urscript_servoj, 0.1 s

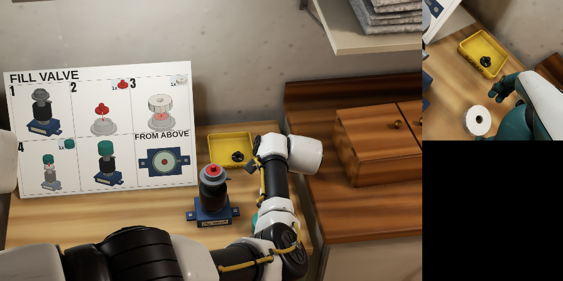R joints 18 44 58 55 -49 -22, 469 -584 53, 0 0 -100, 100 -9 0, 62, tips 15 9 124, 24 85 126, 6 85 125, -10 40 66, -21 39 59. Torso joints 459. Base. Camera -410 -112 1187, 66 -24 -71, -34 -94 0
servoj([0.3148, 0.7626, 1.0139, 0.9572, -0.8530, -0.3880])
rq_move(91)
set_thumb([0.015, 0.009, 0.124])
set_index([0.024, 0.085, 0.126])
set_middle([0.006, 0.085, 0.125])
set_ring([-0.010, 0.040, 0.066])
set_little([-0.021, 0.039, 0.059])
set_torso([0.459])
set_base([0.000, 0.000, 0.0000])

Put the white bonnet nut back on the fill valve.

servoj([0.3510, 0.7304, 0.9268, 0.9616, -0.8195, -0.4550])
rq_move(119)
set_thumb([0.015, 0.018, 0.124])
set_index([0.024, 0.081, 0.126])
set_middle([0.006, 0.080, 0.125])
set_ring([-0.010, 0.040, 0.064])
